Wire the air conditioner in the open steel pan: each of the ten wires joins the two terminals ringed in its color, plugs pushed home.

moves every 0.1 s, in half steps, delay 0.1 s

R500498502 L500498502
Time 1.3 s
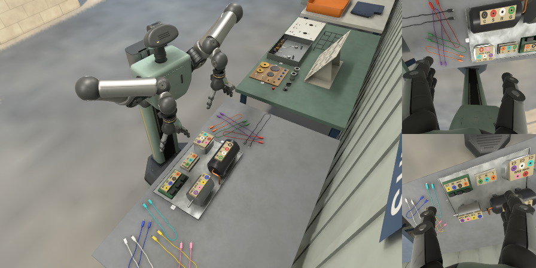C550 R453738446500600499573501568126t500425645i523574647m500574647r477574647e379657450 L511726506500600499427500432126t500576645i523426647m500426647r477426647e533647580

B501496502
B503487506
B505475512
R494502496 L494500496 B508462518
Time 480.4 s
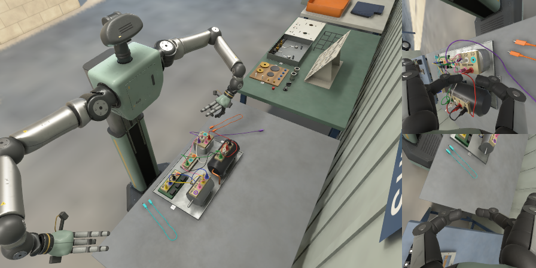C550 R386732329549582530587454485022t500480629i523603629m500519631r477602629e329663378 L506769517444574462562568540021t500521629i523400631m500482631r477397629e508689603

L501528526470550472500
L503530524472550472500
L503532520472552472500
L501532518474552473500
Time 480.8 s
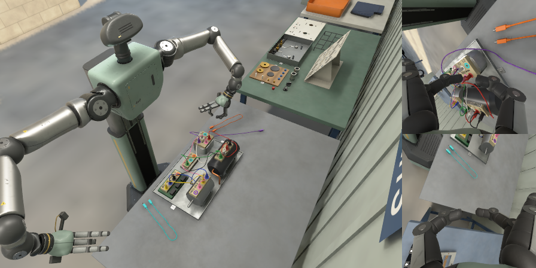C550 R386732329549582530587454485022t500480629i523603629m500519631r477602629e329663378 L507775522448578465583555500021t500521629i523400631m500482631r477397629e507689604

L501536516477552475500e511502487
L501538514477554477500
L503538512477556477500
L501542510477556479500
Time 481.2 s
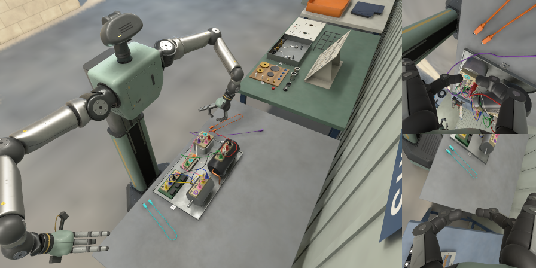C550 R386732329549582529587454485022t500480629i523603629m500519631r477602629e329663378 L508785526451582472582533452021t500521629i523400631m500482631r477397629e509691602

L498548508477556481500
R498498504 L498552508479554481500
L500550508485544485500
L498546508491532490500
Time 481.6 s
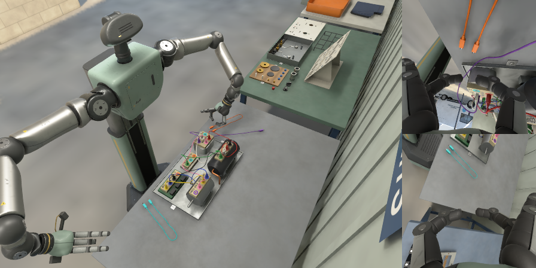C550 R386732329549582530587454485022t500480629i523603629m500519631r477602629e329663378 L508794527453585478561514422021t500521629i523400631m500482631r477397629e511694598

L498530504496518494500
L500510502
hold
hold
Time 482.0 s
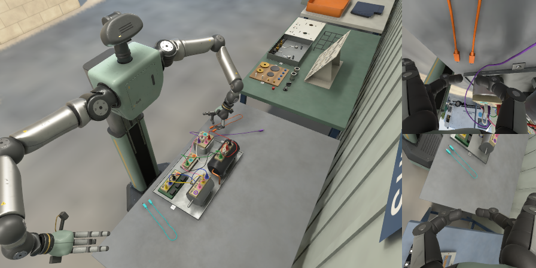C550 R386732329549582530587454485022t500480629i523603629m500519631r477602629e329663378 L508801528454587482549508413021t500521629i523400631m500482631r477397629e513696595

hold
hold
R500498504
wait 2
L500508504
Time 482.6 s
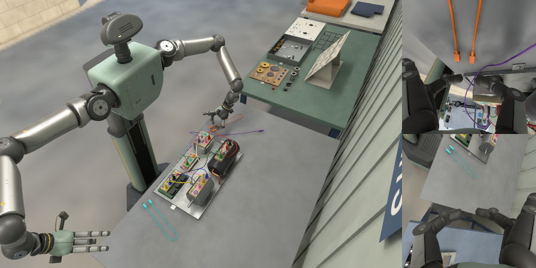C550 R386732329549582529587454485022t500480629i523603629m500519631r477602629e329663378 L508801528454587482550508414021t500521629i523400631m500482631r477397629e513696595

L502518504498498500500
L502526504
L502530504
L502532504
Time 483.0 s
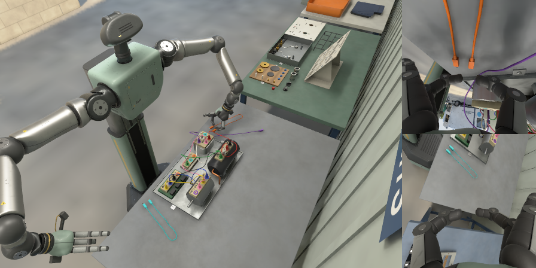C550 R386732329549582529587454485022t500480629i523603629m500519631r477602629e329663378 L509805528454586481550508414021t500521629i523400631m500482631r477397629e513698595

R498498504 L500528502
L500520502
L500510500500498500500
L504504494500494500500
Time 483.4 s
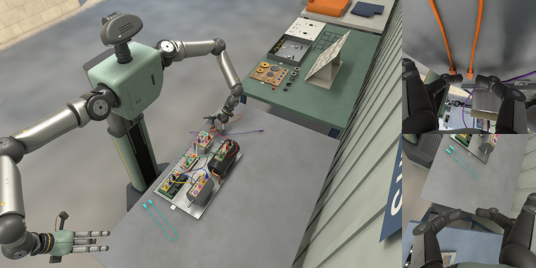C550 R386732329549582530587454485022t500480629i523603629m500519631r477602629e329663378 L509810528454586481550508414021t500521629i523400631m500482631r477397629e514701592

L509500487500488498500
L513500483500486498500
L513500483500486500500
L505504490500490500500
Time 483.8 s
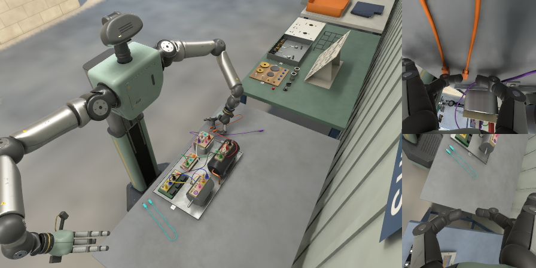C550 R386732329549582529587454485022t500480629i523603629m500519631r477602629e329663378 L511811525456587477557508418021t500521629i523400631m500482631r477397629e514701592

L500508502
L498510506
L498508504
L498506502
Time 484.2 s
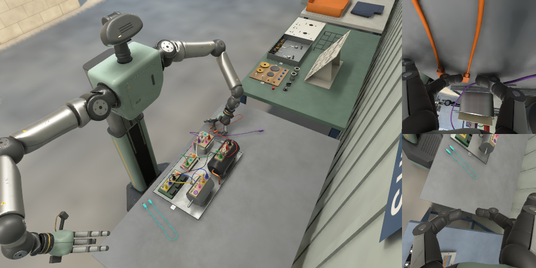C550 R386732329549582529587454485022t500480629i523603629m500519631r477602629e329662378 L512812524457587476560508420021t500520628i523400631m500482631r477397629e514702592

Li500496496
Li500496496
Lt500498501i500498498m500502500
Lt500496501m500505500
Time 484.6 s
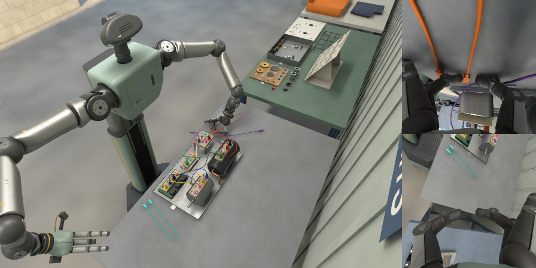C550 R386732329549582530587454485022t500480629i523603629m500519631r477602629e329663378 L512813524457587475560507420020t500519627i523399630m500482631r477397629e514702591

hold
Lt500497501m500505500
Lt500497501m500505500
Lm500505500
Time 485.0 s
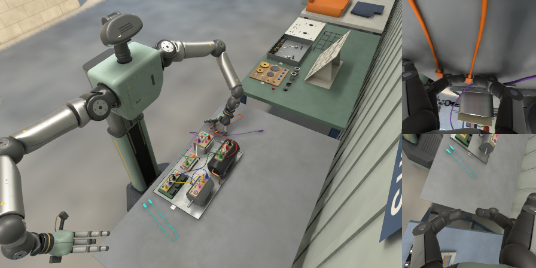C550 R386732329549582530587454485022t500480629i523603629m500519631r477602629e329663378 L512813524457587475560507420012t500516628i523399630m500487631r477397629e514702591

Lt500497501m500501500
Lt500500501i500499499m500503498r500501501
Lt500498499i500502502m500506496r500505504
Li500505504r500506505
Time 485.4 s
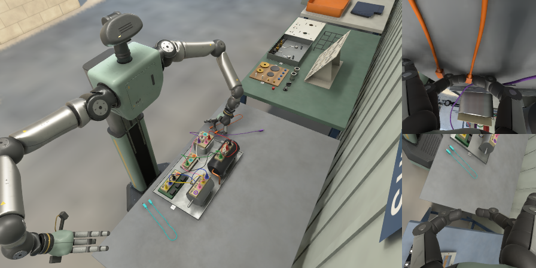C550 R386732329549582530587454485022t500480629i523603629m500519631r477602629e329663378 L512813524457587475560507420009t500515628i523399631m500488631r477398629e514702591

Li500507505m500506497r500506505
Li500508506r500506505
Li500506505r500506505
Li500506505r500507505
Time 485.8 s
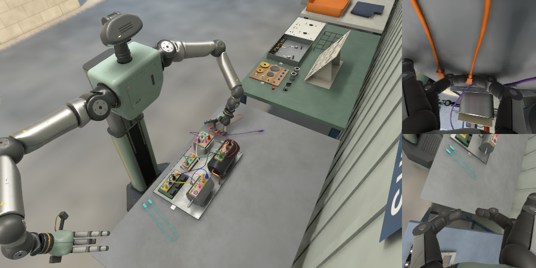C550 R386732329549582530587454485022t500480629i523603629m500519631r477602629e329663378 L512813524456587476560508420008t500515628i523401632m500489630r477405635e514702591

R500498504 Lr500504503
L498500502t500497499m500507496r500501500
L498484502t500493497m500514492
L498462502t500489494i500506505m500520487r500501500
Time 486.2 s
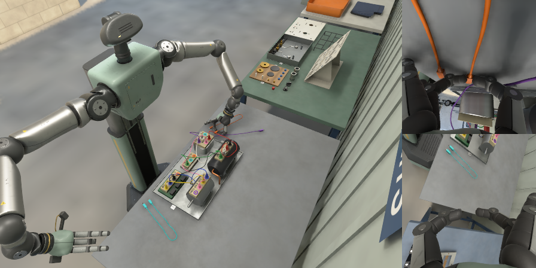C550 R386732329549582530587454485022t500480629i523603629m500519631r477602629e329663378 L512811524456587476560508420007t500515628i523404635m500490630r477410639e514702592

L500438504496496500500i500506505m500518488r500506503
L504418506492492502500t500493497i500506504m500512493r500507504
L507404514490486505500t500495498m500509495r500507504
L513396519486482505500i500504502m500510494r500507504
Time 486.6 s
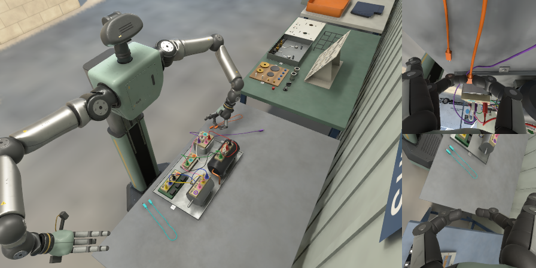C550 R386732329549582530587454485022t500480629i523603629m500519631r477602629e329662378 L513795525457585470565505424007t500515628i523411640m500490630r477416642e509694601

L515396525486480505500t500493496i500504502m500512493r500506503
L517398525486476505500t500492495i500504502m500514491r500505502
L517400525486474507500t500490495i500505503m500516490
L520400527486474507500t500489494i500505503m500518488
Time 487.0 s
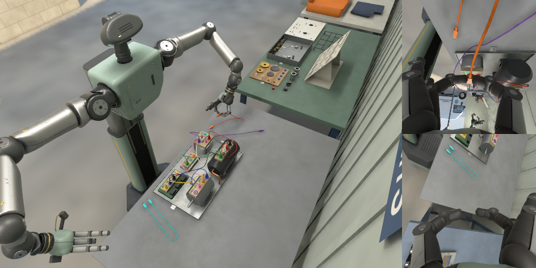C550 R386732329549582529587454485022t500480629i523603629m500519631r477602629e329663378 L516773530461580454577501436007t500514628i523415642m500490630r477422645e498683614

L519396525486474507500t500488493m500520487
L515398521488474507500i500502501m500520486e442476537
L513396519486474507500t500487493m500521486e438486536
L511394515486474509500
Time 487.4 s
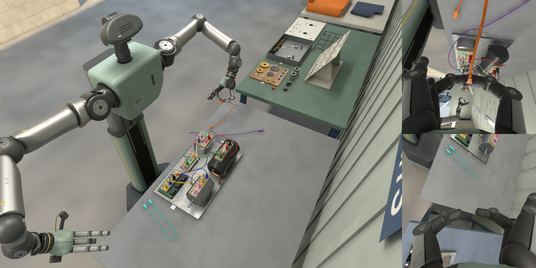C550 R386732329549582529587454485022t500480629i523603629m500519631r477602629e329663378 L520753534467574442587499450006t500514628i523419644m500490630r477422645e488678621

L509394514487474511500
L509392510485474511500
L506392508485476513500
L502392506485476513500e457508516
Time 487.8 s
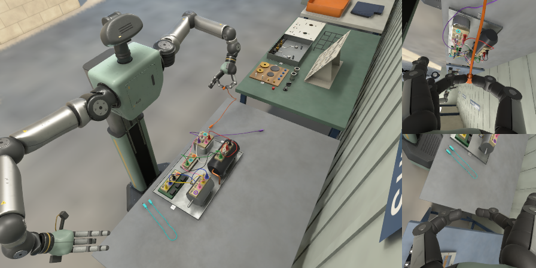C550 R386732329549582529587454485022t500480629i523603629m500519631r477602629e329663378 L522730537475566429595501468006t500514628i523419644m500490631r477422645e475675627

L500390502485476513500
L500392500483478515500
L500396502483480517500
L502394502485480515500
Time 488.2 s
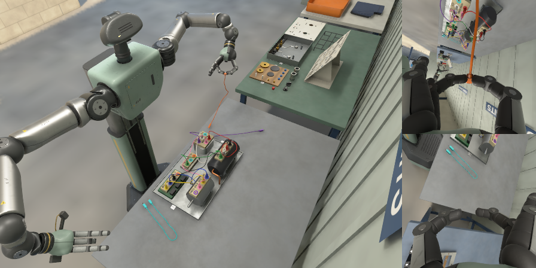C550 R386732329549582529587454485022t500480629i523603629m500519631r477602629e329663378 L522706537482555418598509484006t500514628i523419644m500490631r477422645e466677630

L502400500485482513500e488522503
L500412500486488509500e500522500
L500428502490492505500
L498446502492494504500
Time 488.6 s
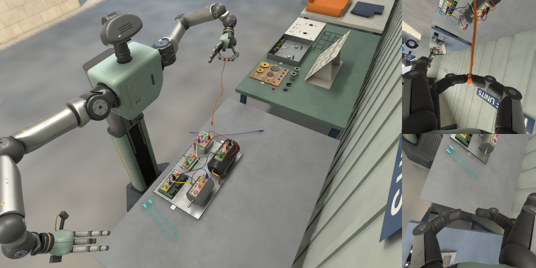C550 R386732329549582529587454485022t500480629i523603629m500519631r477602629e329663378 L522685537488545412599516494006t500514628i523419644m500490631r477422645e464681631

L498470502
hold
L498498502t500490494i500501500m500517489r500501501
Lt500494497i500502501m500511494r500502501
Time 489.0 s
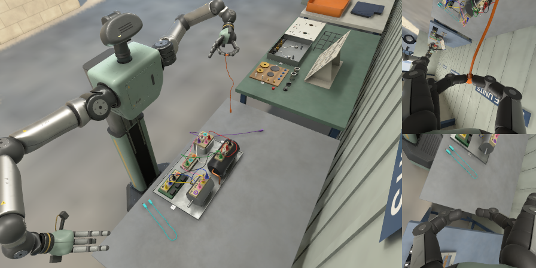C550 R386732329549582529587454485022t500480629i523603629m500519631r477602629e329663378 L522680536489543410598517496006t500514628i523419644m500490631r477422645e464681631

Lr500501501
Li500502501
Li500501500
hold
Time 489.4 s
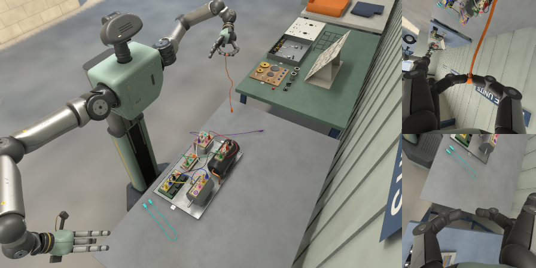C550 R386732329549582529587454485022t500480629i523603629m500519631r477602629e329663378 L522680536489543410598517496006t500514628i523422645m500490631r477423646e464681631

hold
hold
hold
hold
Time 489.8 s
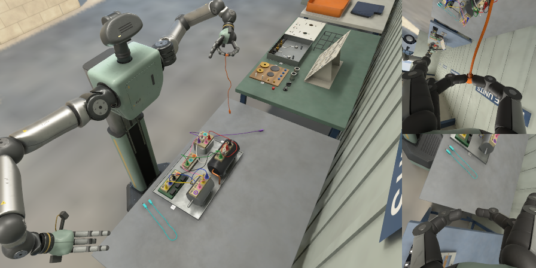C550 R386732329549582529587454485022t500480629i523603629m500519631r477602629e329663378 L522680536489543410598517496006t500514628i523422645m500490631r477423646e464682631

hold
hold
hold
hold
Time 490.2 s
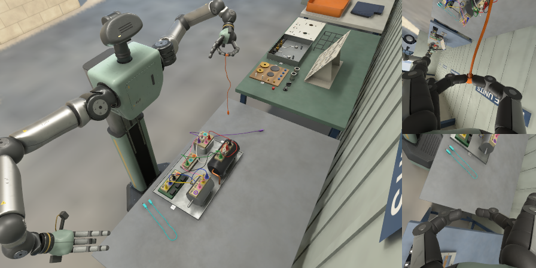C550 R386732329549582529587454485022t500480629i523603629m500519631r477602629e329663378 L522680536489543410598517496006t500514628i523422645m500490631r477423646e464682631

hold
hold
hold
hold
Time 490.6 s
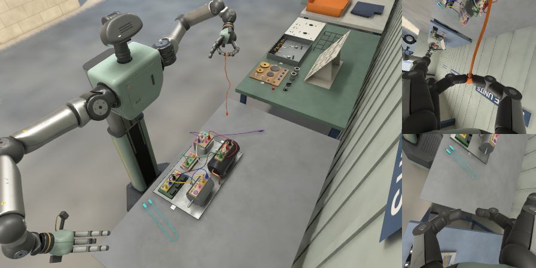C550 R386732329549582529587454485022t500480629i523603629m500519631r477602629e329663378 L522680536489543410598517496006t500514628i523422645m500490631r477423646e464681631

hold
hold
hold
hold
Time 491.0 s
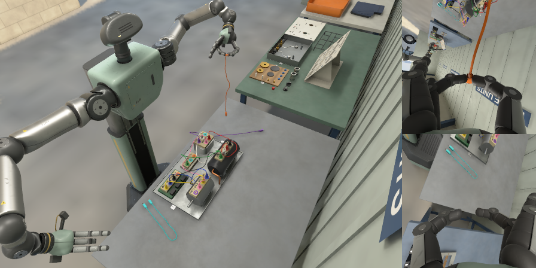C550 R386732329549582529587454485022t500480629i523603629m500519631r477602629e329663378 L522680536489543410598517496006t500514628i523422645m500490631r477423646e464681631

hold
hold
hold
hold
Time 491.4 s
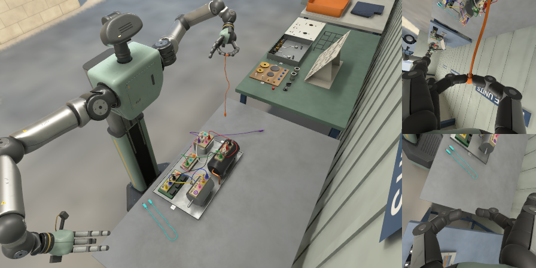C550 R386732329549582529587454485022t500480629i523603629m500519631r477602629e329663378 L522680536489543410598517496006t500514628i523422645m500490631r477423646e464681631

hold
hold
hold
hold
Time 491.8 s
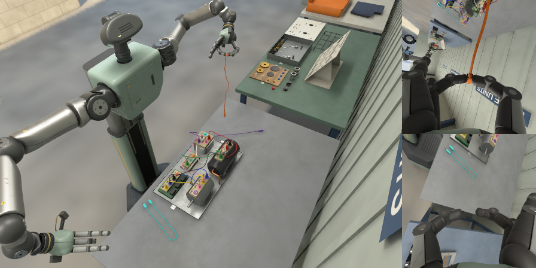C550 R386732329549582529587454485022t500480629i523603629m500519631r477602629e329663378 L522680536489543410598517496006t500514628i523422645m500490631r477423646e464681631

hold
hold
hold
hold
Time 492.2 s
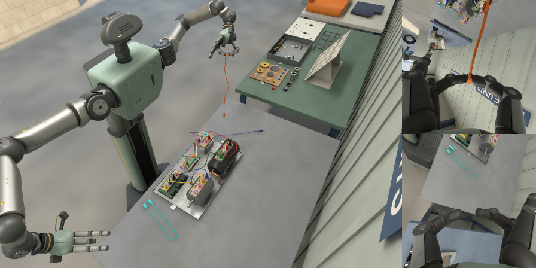C550 R386732329549582529587454485022t500480629i523603629m500519631r477602629e329663378 L522680536489543410598517496006t500514628i523422645m500490631r477423646e464681631

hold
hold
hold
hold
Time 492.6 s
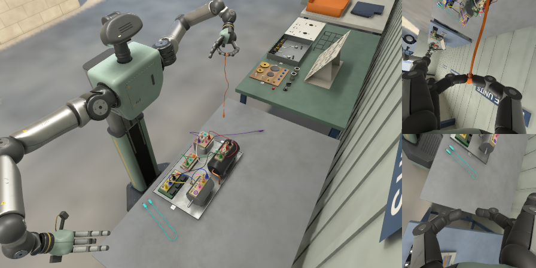C550 R386732329549582529587454485022t500480629i523603629m500519631r477602629e329663378 L522680536489543410598517496006t500514628i523422645m500490631r477423646e464681631

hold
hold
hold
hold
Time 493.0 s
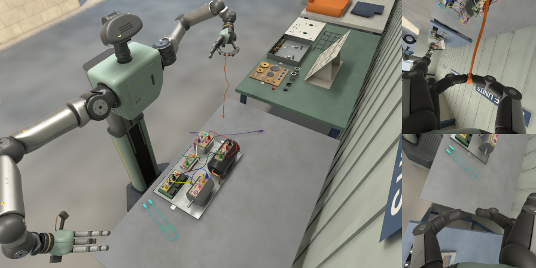C550 R386732329549582529587454485022t500480629i523603629m500519631r477602629e329663378 L522680536489543410598517496006t500514628i523422645m500490631r477423646e464681631

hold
L494484492500498502500
L487468481500498504500
L482456473500498504500
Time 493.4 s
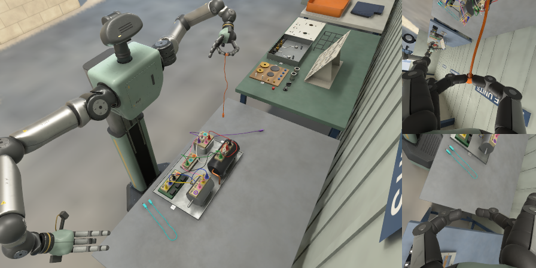C550 R386732329549582529587454485022t500480629i523603629m500519631r477602629e329663378 L522678535489542410598518497006t500514628i523422645m500490631r477423646e465682631

L480450467502498506500
L480452463502498508500
L478458459500498508500
L471456452501498510500
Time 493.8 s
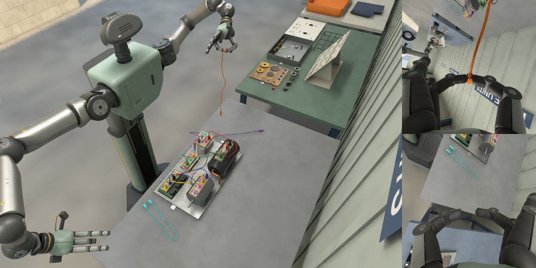C550 R386732329549582529587454485022t500480629i523603629m500519631r477602629e329663378 L518668527488543411597523498006t500514628i523422645m500490631r477423646e471681629

L467452444503498510500
L460450430503496514500t500493496i500501500r500499499
L453450415503494516500t500492495m500514492
L449454407505494518500t500491494m500516490
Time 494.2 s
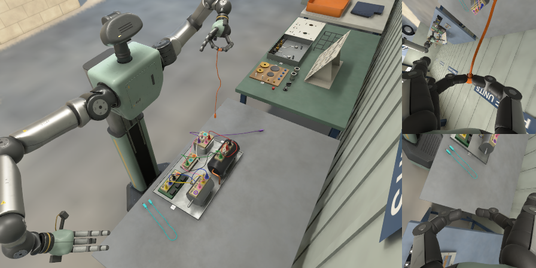C550 R386732329549582529587454485022t500480629i523603629m500519631r477602629e329663378 L510658513486544411595532502006t500514628i523422645m500490631r477423646e481679625

L446460403505494520500t500489494m500518489
L449474407503494520500t500488493m500519487
L447484407503494522500t500487492m500521486
L442496403505492522500m500521485e564460432
